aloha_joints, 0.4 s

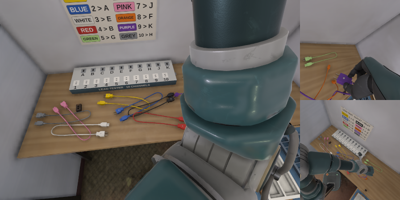R joints 155 2 114 130 -12 9 -139, 209 -530 369, -14 2 -99, -1 -100 -1, 3, tips 17 35 124, 15 61 126, 6 45 63, -10 43 56, -22 41 51. Torso joints 785. Base. Head -45 57. Camera 101 -53 693, 38 -38 -84, -71 -71 0
[2.700, 0.032, 1.982, 2.266, -0.213, 0.162, -2.431, 0.03, 0.017, 0.035, 0.124, 0.015, 0.061, 0.126, 0.006, 0.045, 0.063, -0.010, 0.043, 0.056, -0.022, 0.041, 0.051, 0.785, 0.000, 0.000, 0.000, -0.783, 1.001]

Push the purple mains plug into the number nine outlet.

[2.833, -0.102, 2.058, 2.034, -0.557, 0.777, -2.383, 0.00, 0.021, 0.063, 0.112, 0.020, 0.033, 0.113, 0.006, 0.044, 0.063, -0.010, 0.043, 0.056, -0.021, 0.041, 0.051, 0.786, 0.000, 0.000, 0.000, -0.782, 1.001]
